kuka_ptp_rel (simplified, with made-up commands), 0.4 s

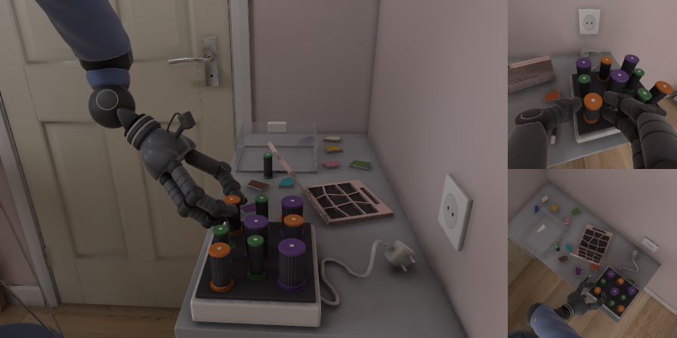R joints 120 15 -137 127 -76 -41 -48, 778 -189 98, 75 -28 -60, -35 -94 1, 36, tips 0 -30 176, 15 28 178, -15 28 178. Torso joints 572. Base. Camera 833 -799 441, -2 91 -41, 100 0 -3

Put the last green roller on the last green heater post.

PTP_REL {A1 4.54, A2 3.89, A3 3.84, A4 1.44, A5 3.02, A6 3.62, A7 -9.47}
GRIP(29.0)
SET_thumb({thumb_x 0.0, thumb_y 3.2, thumb_z -0.9})
SET_index({index_x 0.0, index_y -2.8, index_z -0.9})
SET_middle({middle_x 0.0, middle_y -3.6, middle_z -1.0})
